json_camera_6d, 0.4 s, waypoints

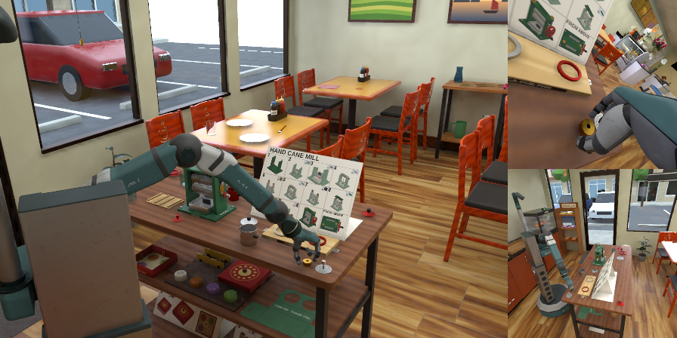R 181 308 1562, 3 93 36, 96 -13 25, 26, tips 15 18 124, 15 75 125, 6 43 74. Base. Camera 878, -2 -93 -36
{"arm": {"position": [0.181, 0.308, 1.562], "rotation": [-0.284, -0.338, 0.897, 0.958, -0.128, 0.255], "gripper": 0.026, "thumb": [0.015, 0.018, 0.124], "index": [0.015, 0.075, 0.125], "middle": [0.006, 0.043, 0.074]}, "base": [0.000, 0.000, 0.000]}

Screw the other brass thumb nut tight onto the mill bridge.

{"arm": {"position": [0.182, 0.311, 1.563], "rotation": [-0.284, -0.338, 0.898, 0.959, -0.127, 0.255], "gripper": 0.016, "thumb": [0.015, 0.028, 0.124], "index": [0.015, 0.066, 0.125], "middle": [0.006, 0.044, 0.074]}, "base": [0.000, 0.000, 0.000]}
